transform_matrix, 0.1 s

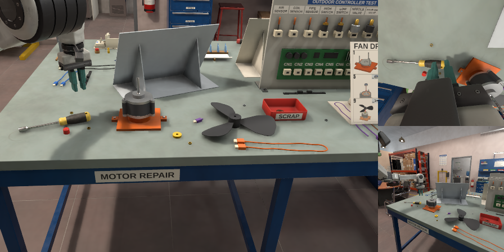R 814 184 992, 0 -1 -100, 71 -70 0, 19. Base. Camera -211 -298 1479, 86 8 -51, 11 -99 4
matrix: 0.703 0.711 -0.002 0.814 0.711 -0.703 -0.007 0.184 -0.006 0.003 -1.000 0.992; gripper: 0.019
base: 0.000 0.000 0.000

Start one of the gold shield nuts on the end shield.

matrix: 0.639 0.769 0.003 0.815 0.769 -0.639 0.000 0.216 0.002 0.003 -1.000 0.958
